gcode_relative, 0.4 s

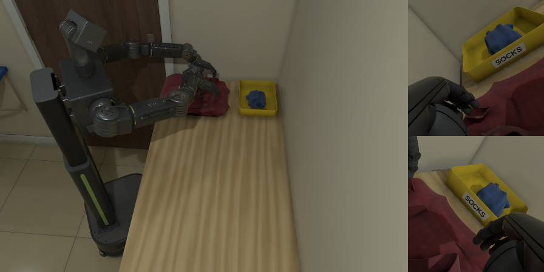R 631 84 97, 2 9 -100, 97 -25 -1, 63, tips 13 2 105, 17 77 106, 3 77 105, -10 78 102, -23 79 90. L 685 222 96, 4 -11 -99, -96 28 -7, 63, tips 13 -1 105, 18 -77 106, 3 -77 105, -11 -78 102, -23 -78 91. Base. Camera 67 -1092 1265, 27 59 -76, 91 -41 1

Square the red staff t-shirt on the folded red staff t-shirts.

T1 G91 G1 X0.6 Y-0.1 Z-0.3 A0.2 B-0.2 C0.1 S63.3
T2 G91 G1 X0.0 Y0.0 Z0.0 A0.0 B0.0 C0.0 S63.5
